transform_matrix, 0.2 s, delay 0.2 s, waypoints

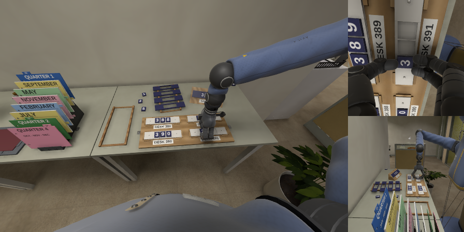R 505 -168 25, 0 1 -100, -100 -8 0, 29, tips 0 -28 159, 15 23 160, -15 23 161. Base. Head 1 50. Camera 133 -4 606, 64 1 -76, 1 -100 0
matrix: 0.080 -0.997 -0.004 0.505 -0.997 -0.080 0.008 -0.168 -0.008 0.003 -1.000 0.025; gripper: 0.029; thumb: 0.000 -0.028 0.159; index: 0.015 0.023 0.160; middle: -0.015 0.023 0.161
base: 0.000 0.000 0.000
head: 0.011 0.866

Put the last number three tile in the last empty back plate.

matrix: 0.080 -0.997 -0.004 0.505 -0.997 -0.080 0.007 -0.168 -0.008 0.003 -1.000 0.030; gripper: 0.034; thumb: 0.000 -0.031 0.159; index: 0.015 0.026 0.161; middle: -0.015 0.026 0.161
